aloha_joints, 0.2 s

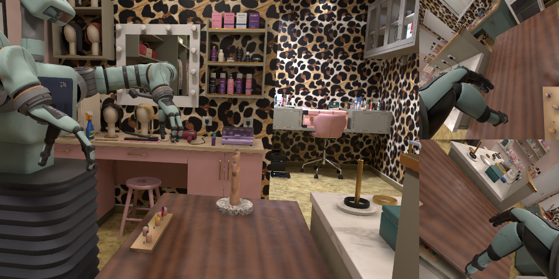R joints 13 147 -33 143 62 -13 84, 324 -366 291, 0 0 -100, 100 0 0, 81, tips 13 -10 103, 18 89 104, 3 90 105. L joints 94 45 -77 113 87 -70 72, 443 -22 298, 2 -1 -100, -73 69 -2, 51, tips 13 -5 105, 20 -67 106, 5 -70 105. Torso joints 312. Base. Camera 669 -958 443, -11 98 -15, 99 12 3
[1.647, 0.794, -1.342, 1.971, 1.516, -1.213, 1.252, 0.63, 0.013, -0.005, 0.105, 0.020, -0.067, 0.106, 0.005, -0.070, 0.105, 0.229, 2.564, -0.582, 2.500, 1.078, -0.235, 1.459, 1.00, 0.013, -0.010, 0.103, 0.018, 0.089, 0.104, 0.003, 0.090, 0.105, 0.312, 0.000, 0.000, 0.000]

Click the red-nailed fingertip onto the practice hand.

[1.496, 0.835, -1.296, 1.934, 1.619, -1.027, 0.675, 0.47, 0.013, -0.013, 0.105, 0.020, -0.063, 0.106, 0.005, -0.062, 0.105, 0.228, 2.564, -0.581, 2.500, 1.079, -0.236, 1.459, 1.00, 0.013, -0.010, 0.103, 0.018, 0.089, 0.104, 0.003, 0.090, 0.105, 0.312, 0.000, 0.000, 0.000]
